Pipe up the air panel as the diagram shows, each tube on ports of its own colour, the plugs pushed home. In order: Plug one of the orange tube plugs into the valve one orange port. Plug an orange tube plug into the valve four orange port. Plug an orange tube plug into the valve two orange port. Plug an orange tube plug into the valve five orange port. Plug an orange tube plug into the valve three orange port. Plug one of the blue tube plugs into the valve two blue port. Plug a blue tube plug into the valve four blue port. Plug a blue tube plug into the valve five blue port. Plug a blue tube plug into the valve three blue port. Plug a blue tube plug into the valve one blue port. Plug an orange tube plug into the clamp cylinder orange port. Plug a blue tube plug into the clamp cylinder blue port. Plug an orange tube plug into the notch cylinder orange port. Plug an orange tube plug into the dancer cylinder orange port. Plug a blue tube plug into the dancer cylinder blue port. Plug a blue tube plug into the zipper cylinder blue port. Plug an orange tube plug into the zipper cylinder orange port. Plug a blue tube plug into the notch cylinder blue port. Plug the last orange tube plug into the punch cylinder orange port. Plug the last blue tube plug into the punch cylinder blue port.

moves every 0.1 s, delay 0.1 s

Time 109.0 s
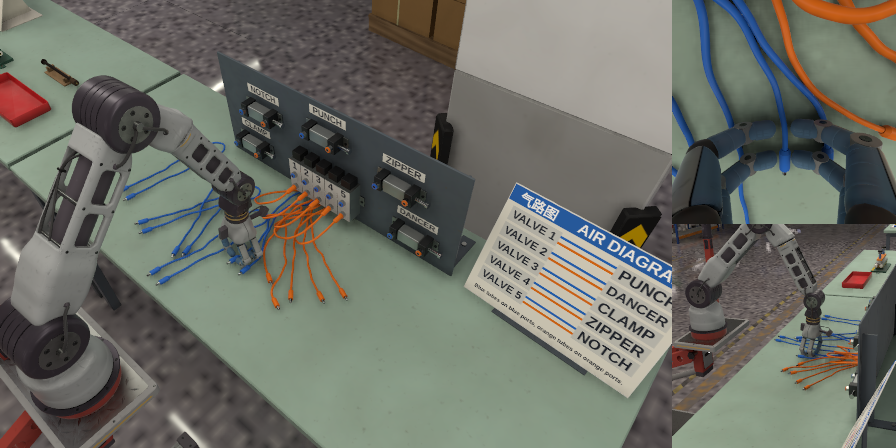C548 R433771471494600494566500425014t518485630i518515630m482515630r482484631e406629435

hold
Rt500503500i500497500m500496500r500504500
Rt499501500i500498500m500497499r500503499
Rt499505498i500492497m500492496r500508496
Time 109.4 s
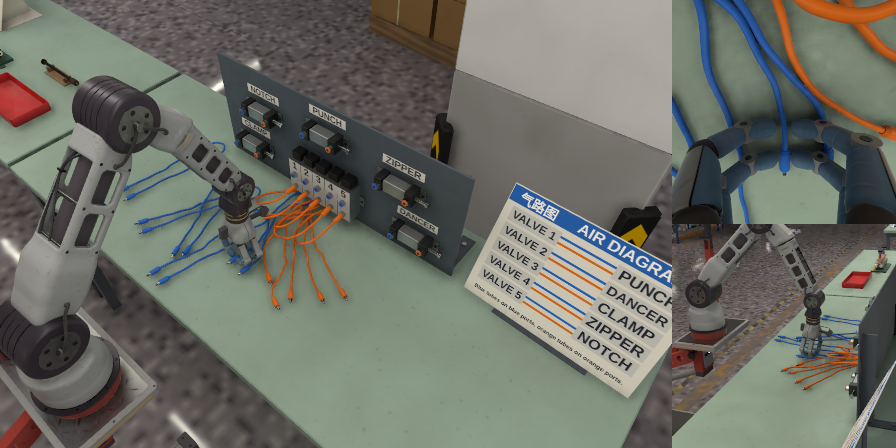C548 R433771471494600494566500425012t519486630i518514630m482514630r482486631e406629435

Rt500508496i500487493m500488493r500513493
Rt500509495i500487492m500487492r500513492
Rt500506497i500491496m500488494r500512494
Rt500506497i500491495m500487493r500513493
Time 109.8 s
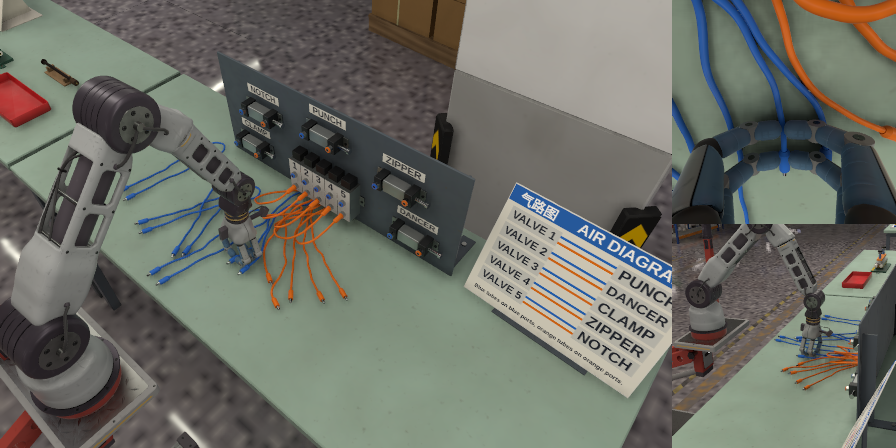C548 R433771471493600494566500425002t518491628i518508628m482512629r482488629e406629435

Ri500490495m500486493r500514493
R500499500t500507496i500489494
R500497500r500515492
R500489500m500485492
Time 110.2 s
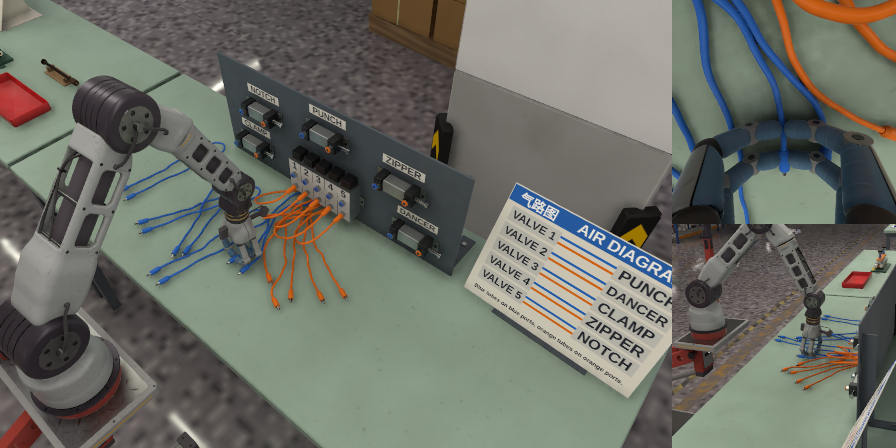C548 R433771471493600494566500425001t518491629i518508628m482511630r482488630e406628435

R500479500t500508496
R500477500
R500483500
R500490500i500488493r500516491
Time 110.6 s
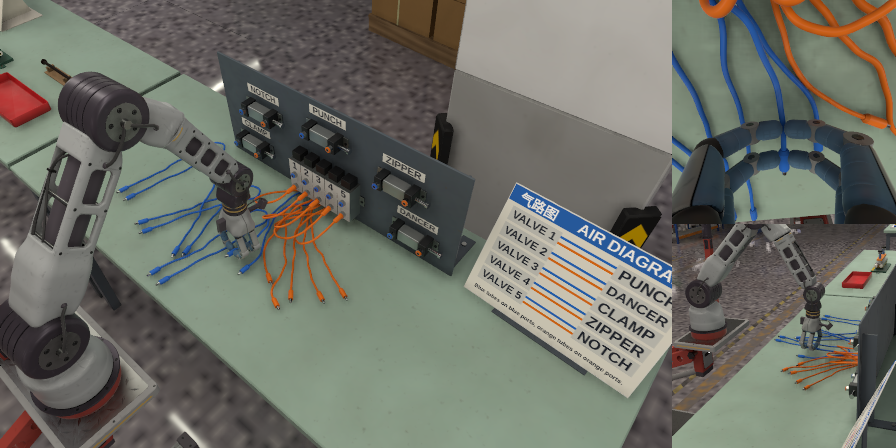C548 R433763471494600494566500425001t518491629i518508629m482511630r482488630e403625431

Rm500485491
hold
Rt500508495
hold
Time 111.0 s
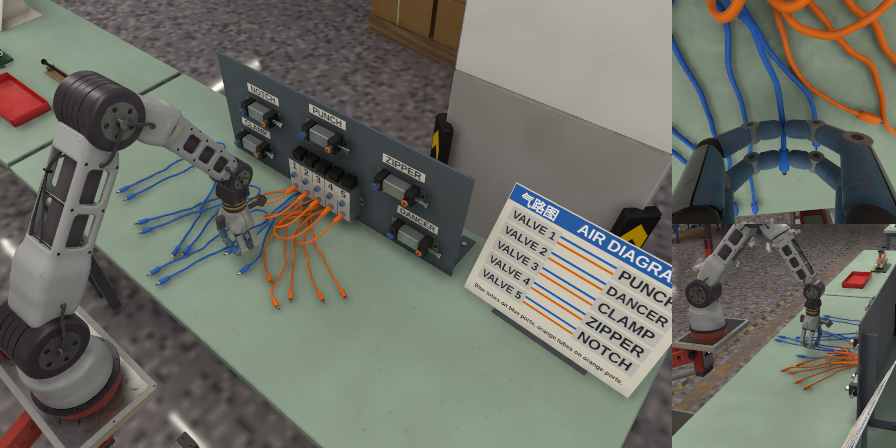C548 R433761471493600494566500425001t518491630i518508629m482511630r482488631e402623430

R500499500500499500500t500512492i500481488m500478486r500523485
R500498500500497500500t500514491i500480486m500476484r500524484
R501496502500489500500t500514490i500479485m500476483r500525482
R503492503500479500500m500475483
R504487504500468500500t500514490r500526482
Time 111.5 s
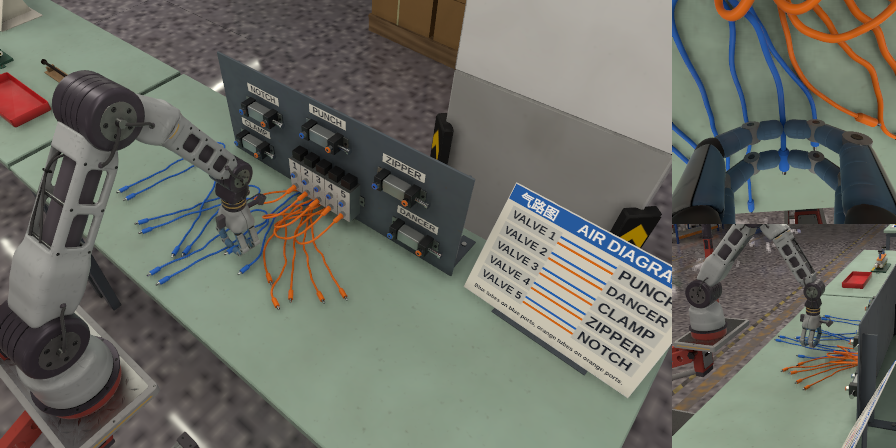C548 R434760472494600494572500430000t518492630i518508629m482511631r482488631e402623430

R505483505500457500500
R506482506500451500500m500475482
R507482507500449500500i500478485r500526481
R508485508500449501500
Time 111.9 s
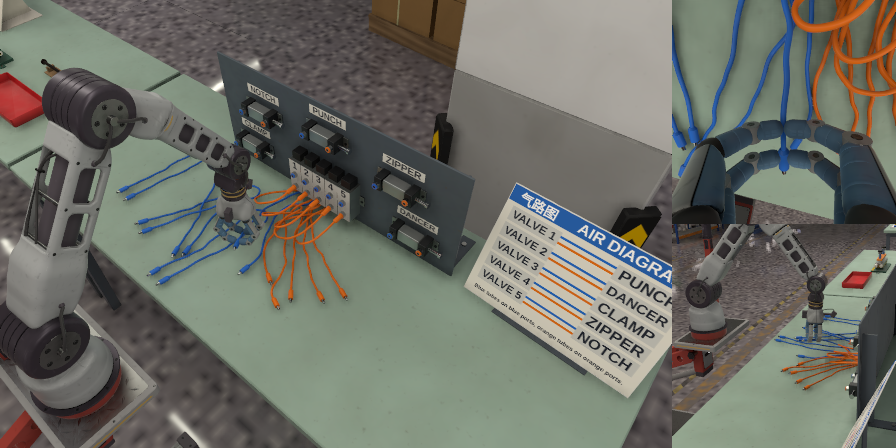C548 R436754473499600491599500483000t518492630i518508629m482511631r482488632e399621428

R510489509500448501500t500515490
R511493511500448500500t500515489
R512494512500448500500
R513495511500448500500i500478484r500527481
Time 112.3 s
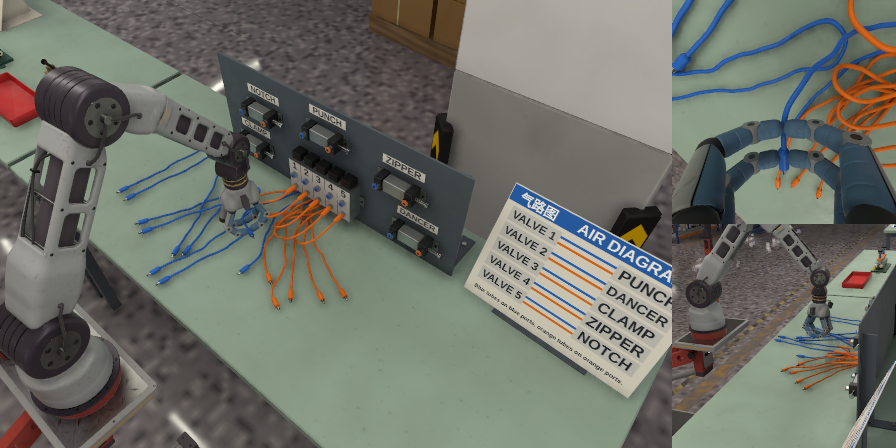C548 R441748478506600493575500566000t518492631i518508630m482511631r482488632e398620428

R513494511501448500500
R513494512501448500500
R513495512501448500500
R515496514500449499500
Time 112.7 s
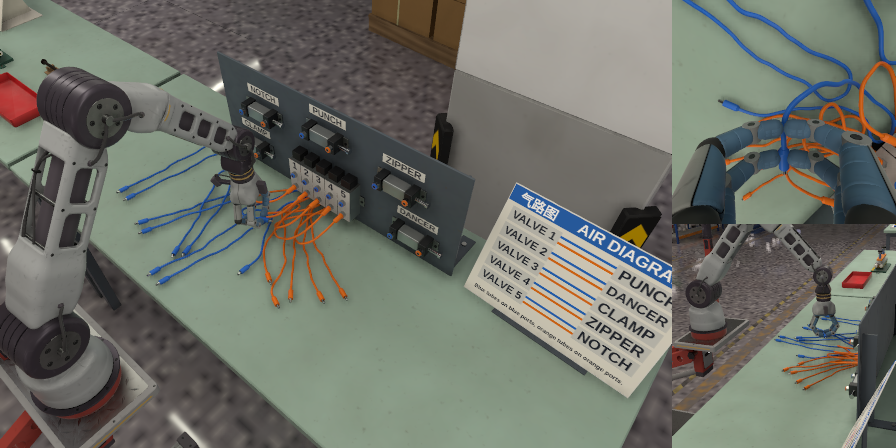C548 R447745483509600499507500600000t518492631i518508630m482511631r482488632e399620427

R518496517500451499500m500474481
R521499522500456500500
R524502525501463500500
R524505526501473500500r500527480
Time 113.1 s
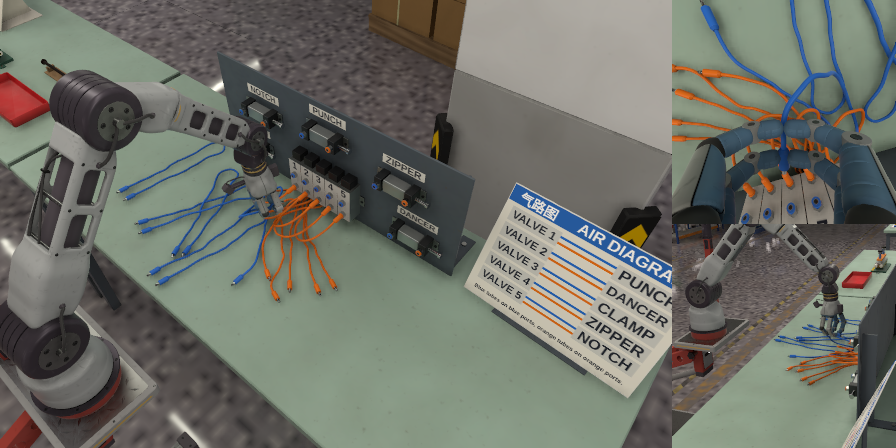C548 R454744490508600505447501585000t518492631i518508630m482511631r482488632e403623429

R521507524500483500500
R516508519500491500500
R511505513
R506502507
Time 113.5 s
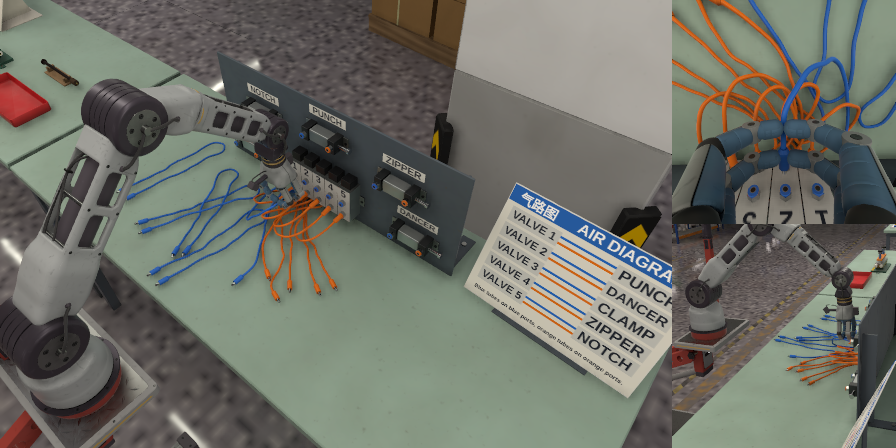C548 R464747501506600507424500565000t518492631i518508630m482511631r482488632e410633436

R503501503
R501500501
hold
hold
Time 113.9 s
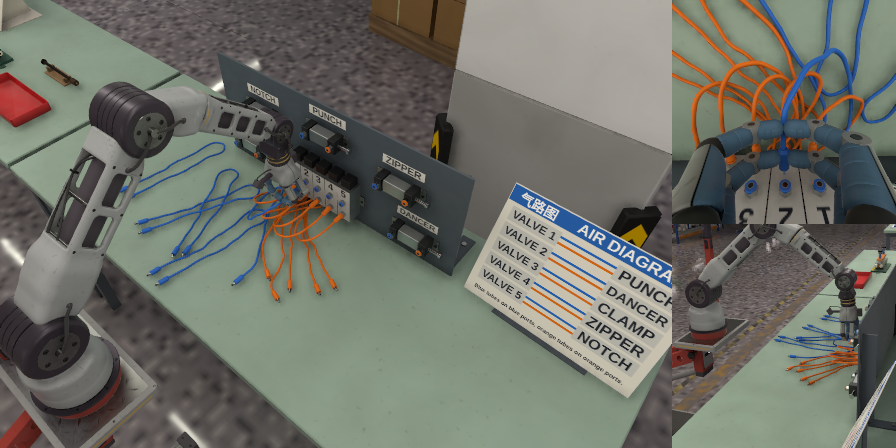C548 R465748503507600507425500566000t518492631i518508630m482511631r482488632e411633437

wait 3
R501499501
R503499503499499501500
R505499506498499501500
R506499508498500502500
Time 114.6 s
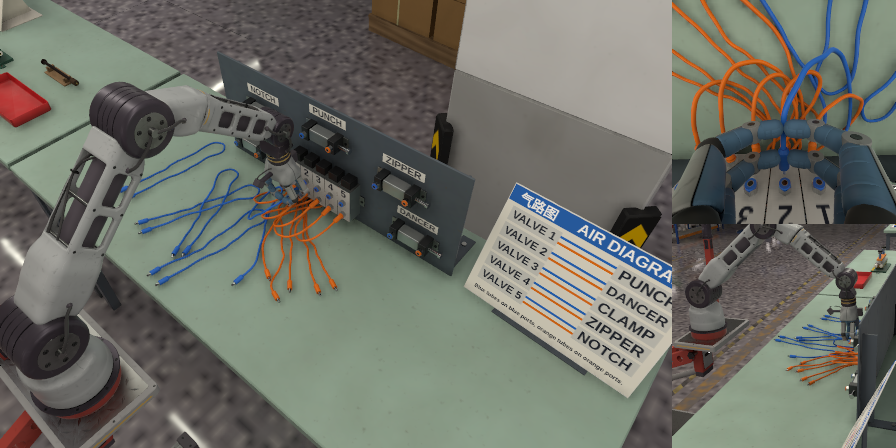C548 R465747503506600507424500565000t518492631i518508630m482511631r482488632e411634437

R506499508
R506500507
R505500506
R505500506
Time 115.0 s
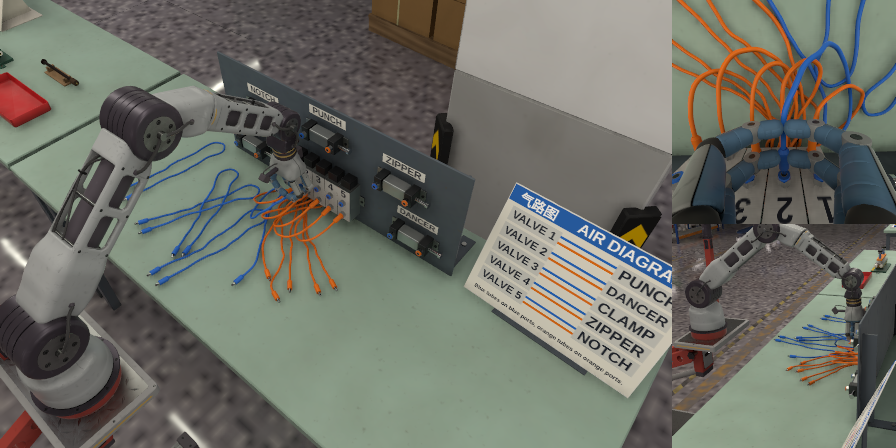C548 R468747506504600505424500565000t518492631i518508630m482510631r482488632e413638440

R506500507
R507499508
R507499508
R505499506
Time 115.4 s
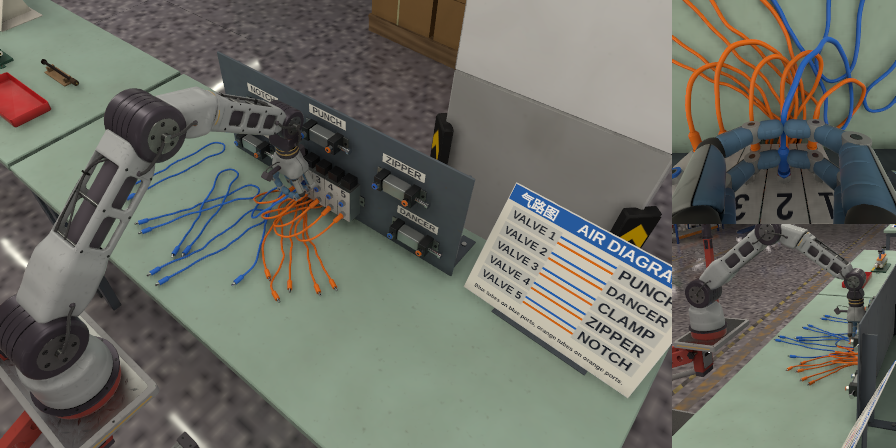C548 R470747508504600505424500565000t518492631i518508630m482510631r482488632e414640441

hold
hold
R502499502
R499499499
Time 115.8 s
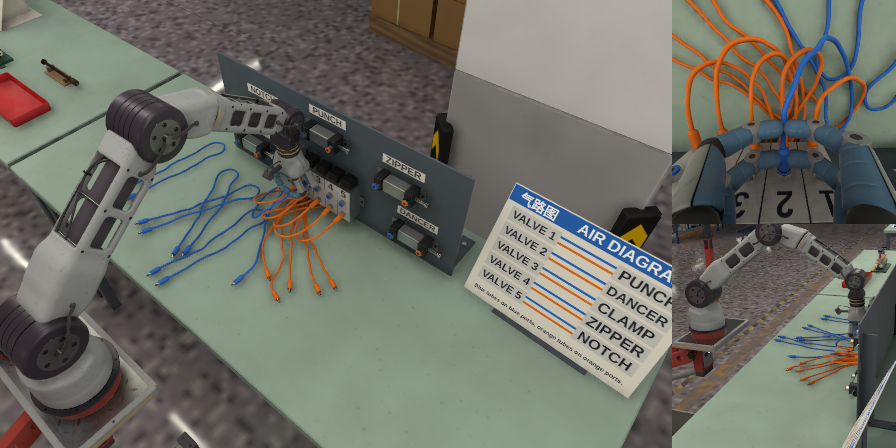C548 R470747508504600505424500565000t518492631i518508630m482510631r482488632e414640441

R498499499
R498499499
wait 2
Rt500514489i500479485m500476482r500525481
R499500499t500507493i500487491m500485489r500517488
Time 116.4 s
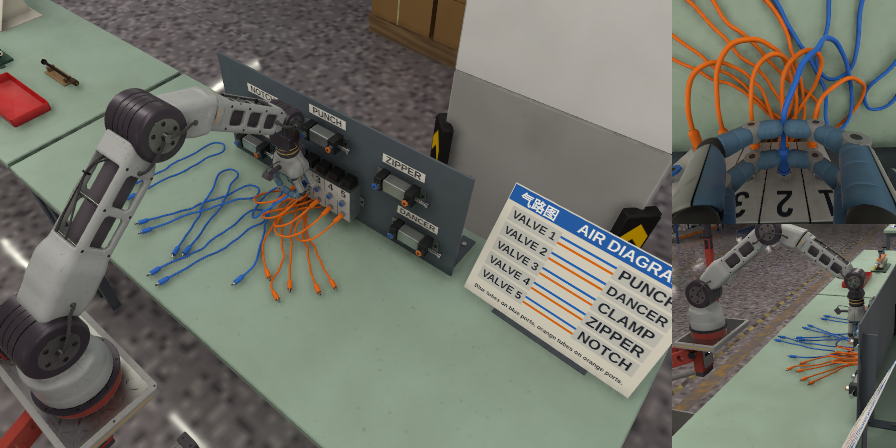C548 R470747508504600505424500565000t518492630i518508630m482510632r482488632e414639441

Rt500498498i500500498m500498496r500504496
Rt500493500i500507501m500505499r500497499
Rt500493500i500509501m500505499r500496498
Rt500494501i500508502m500505500r500496499
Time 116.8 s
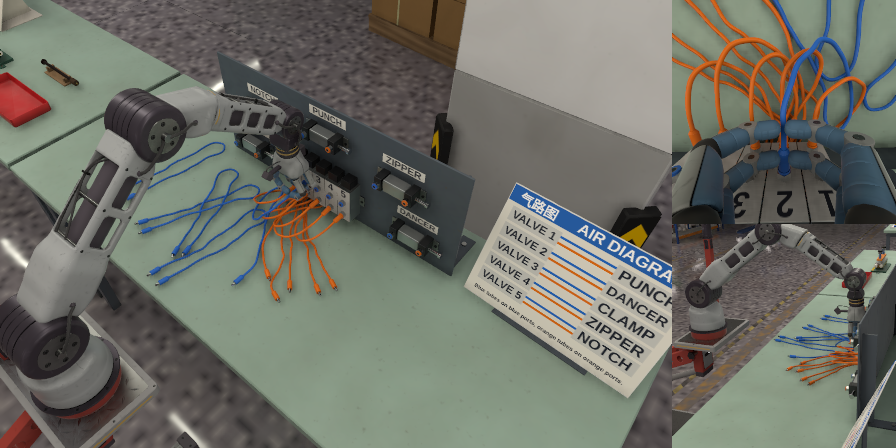C548 R469747508504600505424500565007t518488630i518510629m482512630r482487631e414639441

R500500500t500498501i500503501r500497500
Rm500501500r500499500
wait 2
R500499500
hold
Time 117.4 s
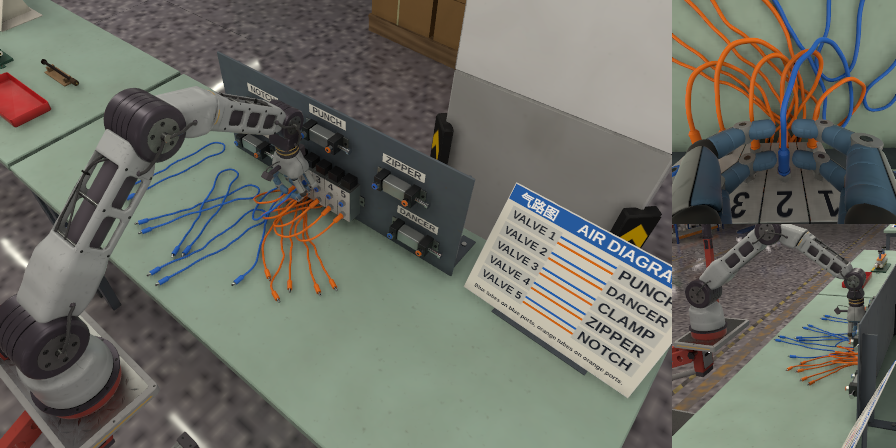C548 R469747508504600505424500565015t518484631i518515631m482516630r482484630e414639441

R499497499
R498494498500501500500
R495490494500505500500
R489486488499511500500
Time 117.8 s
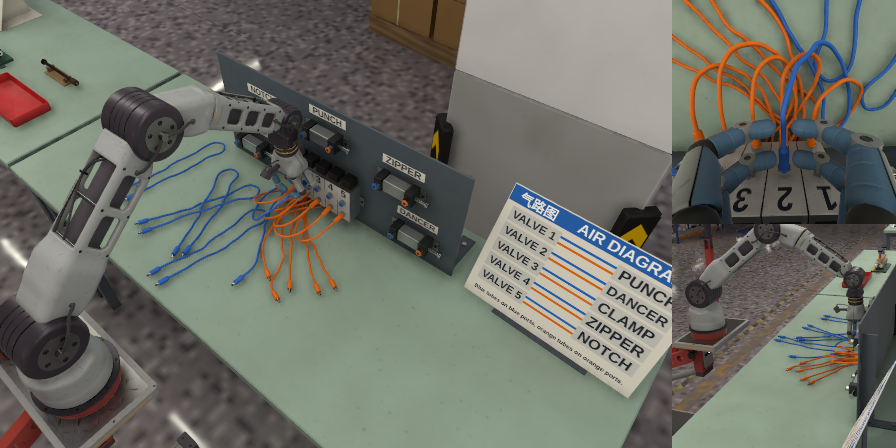C548 R468744506504600505426500568015t518484631i518515631m482516630r482484630e413637439

R483482481499518500500
R477481475500526500500r500501501
R473483472500533500500
R468488472499539500500
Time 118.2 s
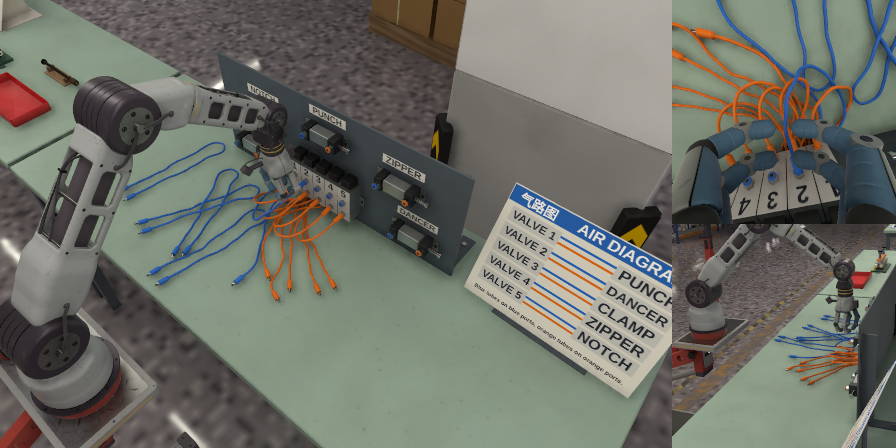C548 R460737498506600503450500587015t518484631i518515631m482516630r482484631e407628434

R464494473499543500500
R460498474499546500500
R459501475500549500500
R459503475499550500500
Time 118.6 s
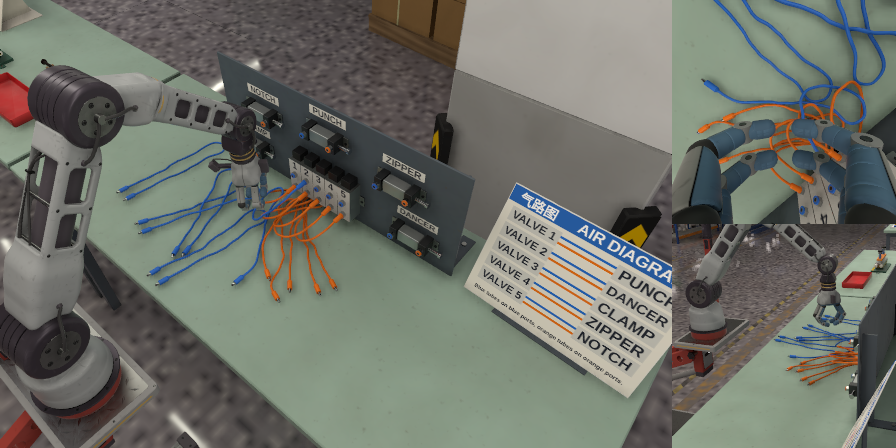C548 R444735486507600499514500599015t518484631i518515631m482516630r482485631e397618426

R460503475499551500500
R459503476499551500500
R459502475499550500500
R459503475499550500500
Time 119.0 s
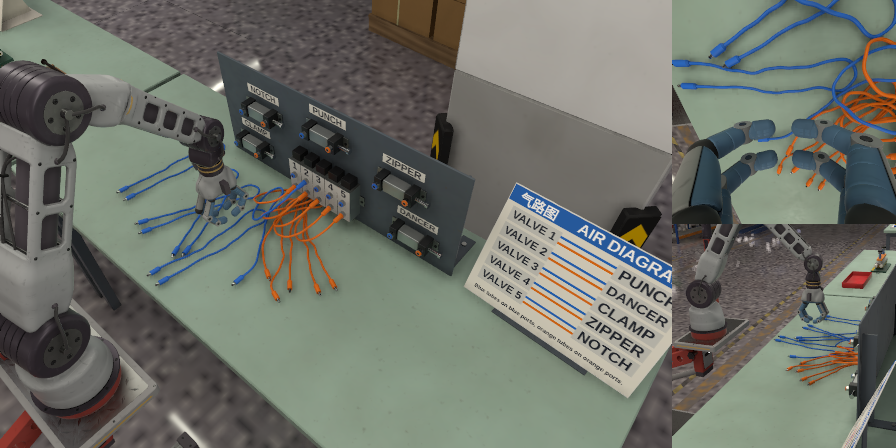C548 R423737474504600494584500554015t518484631i518515631m482516630r482485631e385611418

R459503475500551500500
R459503475500551500500
R460502475499550501500
R461502476499549501500
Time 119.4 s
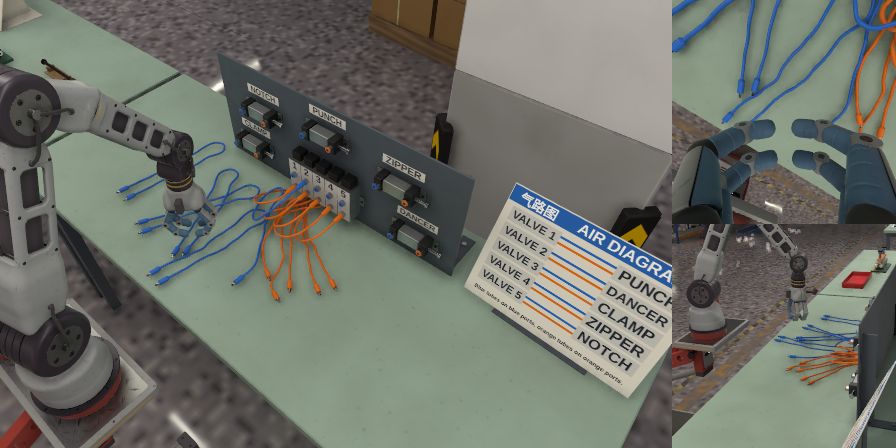C548 R407738465500600493599499490015t518484631i518515631m482516630r482485631e379607412

R465502478499545500500
R471502482499536500500
R479502487500525501500
R489501493500514501500
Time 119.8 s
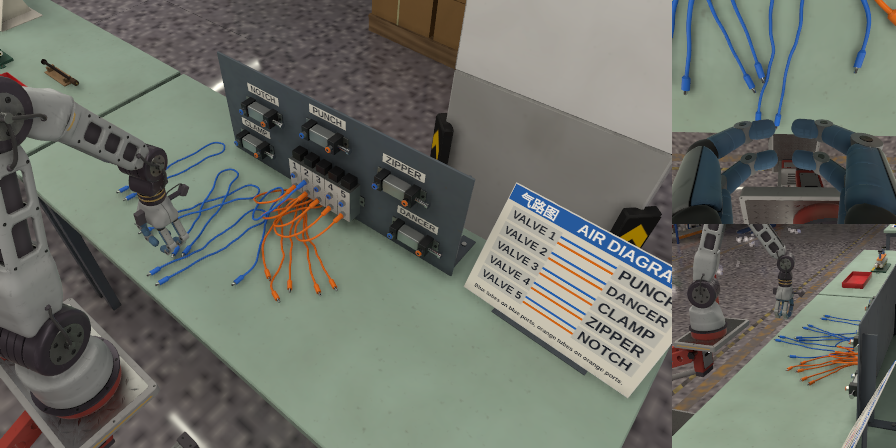C548 R393739456495600494576500435015t518484631i518515631m482516630r482485631e373604405

R496500497500506501500
R498500499500502500500
hold
hold
